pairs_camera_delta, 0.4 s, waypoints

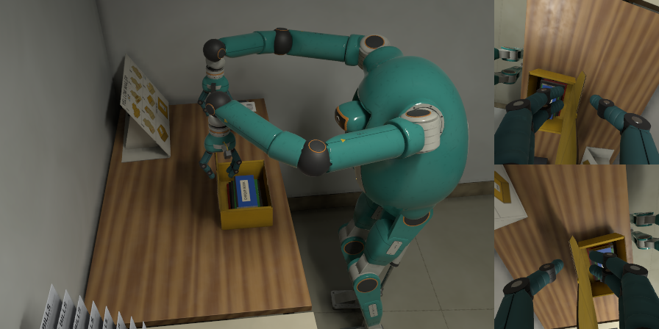R -107 -179 1780, -1 79 61, 99 9 -10, 38, tips 0 -28 146, 12 27 146, -12 27 146. L -77 24 1523, 0 79 61, -96 17 -23, 38, tips 0 28 145, 12 -27 147, -12 -27 147. Base. Camera 1238, -3 -78 -62

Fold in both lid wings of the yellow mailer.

R: position x=-4 y=+26 z=+26 rotation rx=-0.2 ry=+0.9 rz=-1.0 grip=-9 thumb thumb_x=+0 thumb_y=+5 thumb_z=+0 index index_x=+0 index_y=-4 index_z=+0 middle middle_x=+0 middle_y=-5 middle_z=+0 | L: position x=-6 y=+30 z=+19 rotation rx=+0.7 ry=+1.5 rz=-1.0 grip=-8 thumb thumb_x=+0 thumb_y=-4 thumb_z=+0 index index_x=+0 index_y=+5 index_z=+0 middle middle_x=+0 middle_y=+5 middle_z=+0 | base forward=+0 left=+0 turn_left=+0.0
